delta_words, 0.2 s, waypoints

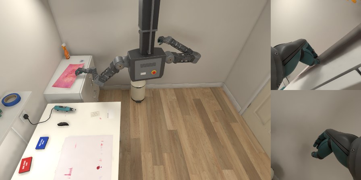R 306 938 1839, -15 88 46, -31 -48 82, 20, tips 15 29 124, 21 64 125, 4 64 125, -12 65 122. L -732 1210 1548, -76 62 -18, 63 78 2, 0, tips 16 -38 125, 20 -50 125, 5 -50 126, -12 -47 122. Base. Camera 1290, 0 69 72, 100 0 0

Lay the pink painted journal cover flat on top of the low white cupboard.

R right 0 tipaway 0 open 1t500500500i500501500m500500500r500500500 L up 1 tipaway 0t500484495i500509497m500504498r500499500 B500500499
